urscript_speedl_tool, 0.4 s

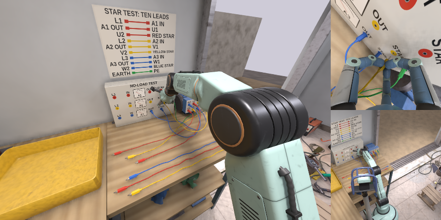R -15 320 650, -26 72 65, 68 -34 65, 6, tips 0 -13 133, 5 3 130, -11 9 133. Base. Head -24 30. Camera 1307, 0 51 86, 100 0 0

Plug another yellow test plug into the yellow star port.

speedl(in_tool([0.021, 0.008, 0.023, 0.00, 0.00, 0.00]), a=5)
rq_move(255)
set_thumb([0.000, 0.000, 0.000])
set_index([0.000, 0.000, 0.000])
set_middle([0.000, 0.000, 0.000])
set_base([0.000, 0.000, 0.000])
set_head([0.00, 0.00])
